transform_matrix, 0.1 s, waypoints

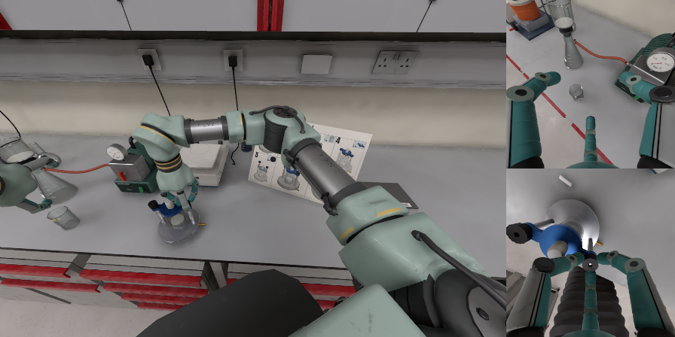R 492 22 135, 0 0 -100, -44 -90 0, 23, tips 0 -20 146, 17 9 145, -17 10 146. L 614 357 247, 80 19 -57, 48 -77 41, 100, tips 0 58 147, 50 -29 147, -50 -29 147. Base. Head -24 40. Camera 105 -32 555, 70 -31 -64, -41 -91 0
right matrix: 0.897 -0.443 0.000 0.492 -0.443 -0.897 -0.004 0.022 0.002 0.004 -1.000 0.135; gripper: 0.023; thumb: 0.000 -0.020 0.146; index: 0.017 0.009 0.145; middle: -0.017 0.010 0.146
left matrix: 0.365 0.483 0.796 0.614 0.603 -0.774 0.193 0.357 0.709 0.409 -0.574 0.247; gripper: 0.100; thumb: 0.000 0.058 0.147; index: 0.050 -0.029 0.147; middle: -0.050 -0.029 0.147
base: 0.000 0.000 0.000
head: -0.419 0.697

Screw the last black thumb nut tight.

right matrix: 0.981 -0.192 0.002 0.492 -0.192 -0.981 0.004 0.022 0.001 -0.005 -1.000 0.133; gripper: 0.008; thumb: 0.000 -0.016 0.145; index: 0.013 0.007 0.144; middle: -0.012 0.007 0.144
left matrix: 0.365 0.483 0.796 0.614 0.603 -0.774 0.193 0.357 0.710 0.409 -0.574 0.247; index: 0.050 -0.029 0.146; middle: -0.050 -0.029 0.146
base: 0.000 0.000 0.001
head: -0.413 0.698
